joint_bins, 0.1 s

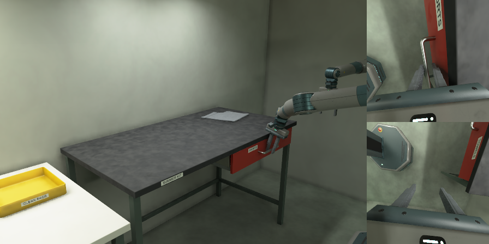R joints 97 42 -99 114 -88 84 -19, 554 -199 961, 0 0 -100, 100 0 0, 80. L joints 79 28 -105 78 70 -60 -31, 740 183 759, 26 0 -97, 97 0 26, 28. Torso joints 707. Base. Camera -105 1774 1432, 69 -67 -27, -70 -71 -2

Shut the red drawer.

128 128 128 128 128 128 128 160 128 128 128 128 128 128 128 55 128 128 128 128
